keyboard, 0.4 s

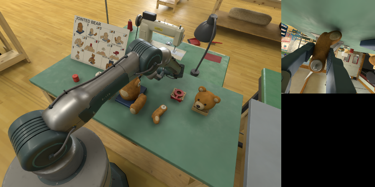R 43 620 771, -83 33 46, -48 0 -88, 40. Base. Camera 1551, 5 75 66, 100 -6 0

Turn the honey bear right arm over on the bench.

> d32 f9 s17 k4 l7 x6
